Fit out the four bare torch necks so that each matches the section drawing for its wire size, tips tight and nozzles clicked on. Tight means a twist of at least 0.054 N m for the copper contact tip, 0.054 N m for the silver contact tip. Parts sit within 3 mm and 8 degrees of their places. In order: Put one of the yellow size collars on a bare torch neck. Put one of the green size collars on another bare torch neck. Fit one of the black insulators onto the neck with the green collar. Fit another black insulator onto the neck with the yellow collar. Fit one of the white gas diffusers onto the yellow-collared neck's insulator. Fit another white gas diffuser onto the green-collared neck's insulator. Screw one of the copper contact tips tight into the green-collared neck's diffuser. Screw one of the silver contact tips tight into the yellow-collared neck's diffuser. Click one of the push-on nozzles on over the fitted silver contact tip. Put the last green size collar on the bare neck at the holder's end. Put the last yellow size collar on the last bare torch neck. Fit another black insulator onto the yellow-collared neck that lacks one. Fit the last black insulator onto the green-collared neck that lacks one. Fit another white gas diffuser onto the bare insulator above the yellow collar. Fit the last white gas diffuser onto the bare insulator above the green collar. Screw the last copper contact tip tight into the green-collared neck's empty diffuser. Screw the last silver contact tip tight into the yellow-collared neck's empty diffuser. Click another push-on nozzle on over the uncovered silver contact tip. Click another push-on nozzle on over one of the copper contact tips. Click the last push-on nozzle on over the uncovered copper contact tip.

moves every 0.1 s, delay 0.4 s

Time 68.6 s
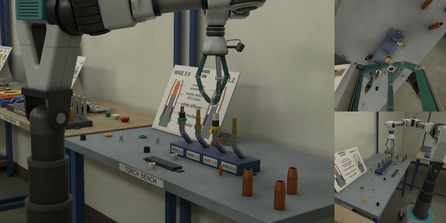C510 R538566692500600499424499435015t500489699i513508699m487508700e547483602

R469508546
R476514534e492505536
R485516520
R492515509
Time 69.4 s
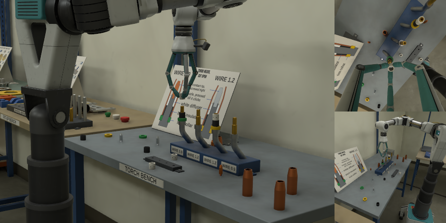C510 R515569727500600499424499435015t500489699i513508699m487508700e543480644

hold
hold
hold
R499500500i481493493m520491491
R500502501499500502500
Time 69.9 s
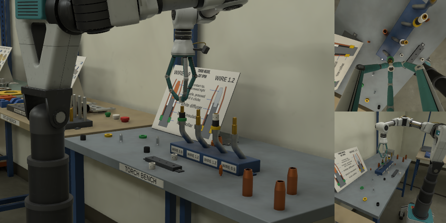C510 R515571727500600500424500435015t500489699i513508699m487508700e543482644

R501505501498500504500
R501506502
R500506501499500502500
R499505500
R499505500
R499506500
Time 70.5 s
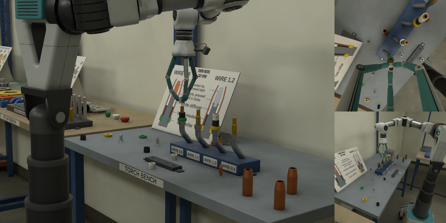C510 R516572727498600499424497435015t500489699i513508699m487508699e543483645

R498506500
R498506500
R498506500
R498506500
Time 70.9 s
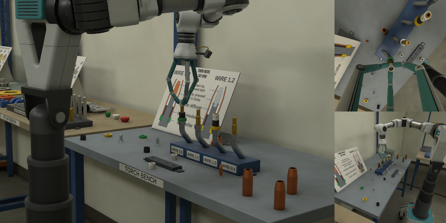C510 R516574727496600498424495435015t500489699i513508699m487508699e543485645

R498506500
R499506500
R499505500t500509498m521492492
R499503500
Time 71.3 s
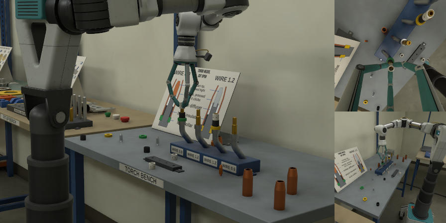C510 R516577727496600498424495435015t500489699i513508699m487508699e543486645

R498501500t500505499i490496497m511496497
R498500500t500500499i499500500m500499500
Rt500499499i501501500m499500500
Rt500498500i501501500m499500500
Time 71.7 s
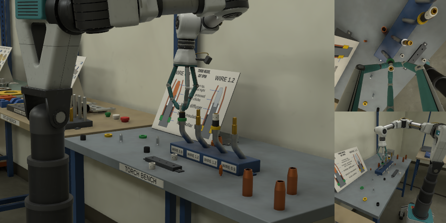C510 R516579727496600498424495435015t500489699i513508699m488508699e543487645

Rt500498500i501501500m499501500
Rt500497500i502501500m498501500
Rt500495500i504502500m496502500
Rt500495501i503501500m497501500
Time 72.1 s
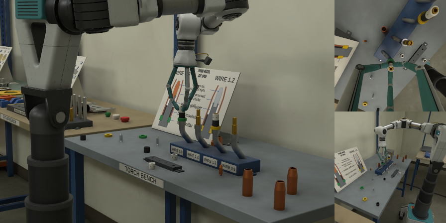C510 R516580727496600498424495435018t500487699i514509700m486508700e543488646

Ri501500500m499501500
Rt500498500
hold
Rt500499500
hold
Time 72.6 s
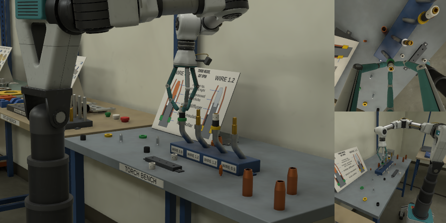C510 R516580727496600498424495435027t500482699i518511700m482510700e543488646

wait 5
R498492499
R499484500500499500500
R502476502500495500500
R506475506501489500500t500503500i498498500m502498500
R514487512501478500500t500504499i495497498m505497498
R522503519502467500500t500502500i498499500m502499500
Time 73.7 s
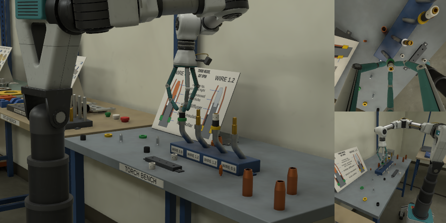C510 R516579727496600498424495435029t500479700i518510700m482511700e543487645

R527518523502455499500t500504499i496498499m505497499
R528527524502447499500t500508498i491495497m510494497
R526530522503441499500t500499500i501500500m499501500e495521517
R525531520503439499500t500496501
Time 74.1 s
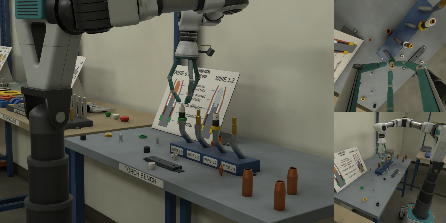C510 R518572729496600498433496426023t500482699i516509699m484509699e543485645

R524532520503439499500m493504502
R524533520503439498500
R524536520502440498500i501501501
R523537519502443498500
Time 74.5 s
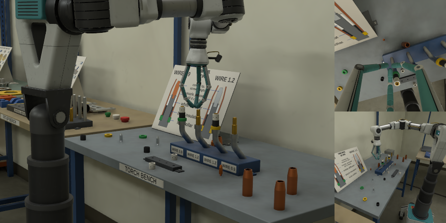C510 R529580738497600498487498401009t500487698i509505697m492505697e541492652

R520536517501452498500
R515532513501464498500
R509524508501478499500
R503517504
